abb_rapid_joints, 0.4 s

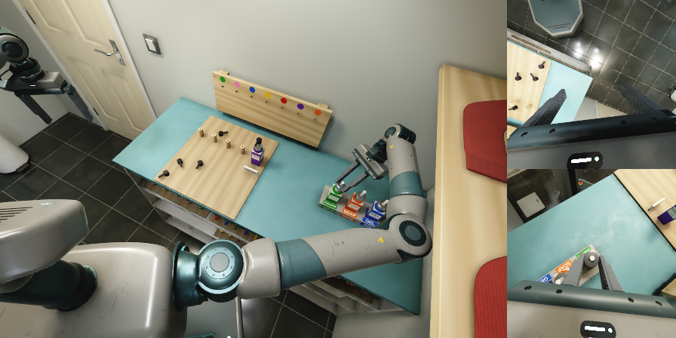R joints 85 91 -82 71 -68 107 -120, 380 -702 143, -11 43 -90, 97 25 0, 35. L joints 117 42 -102 87 -70 97 -136, 640 288 307, 0 0 -100, 0 100 0, 128. Torso joints 706. Base. Camera -26 -279 894, 56 -9 -82, -11 -99 4
T_ROB_R: MoveAbsJ [85.0,90.6,-82.2,71.2,-68.4,106.6,-120.0], vmax, fine, tool0;
T_ROB_R: g_MoveTo 34.7;
T_ROB_L: MoveAbsJ [117.5,41.6,-102.3,86.6,-70.1,97.4,-135.8], vmax, fine, tool0;
T_ROB_L: g_MoveTo 128.0;
Set_torso [705.5];
Set_base [0.0,0.0,0.0];

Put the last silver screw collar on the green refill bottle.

T_ROB_R: MoveAbsJ [85.1,93.9,-81.2,81.8,-74.7,101.3,-114.5], vmax, fine, tool0;
T_ROB_R: g_MoveTo 28.8;
T_ROB_L: MoveAbsJ [117.5,41.5,-102.3,86.5,-70.1,97.5,-135.8], vmax, fine, tool0;
Set_base [0.0,-0.1,0.0];
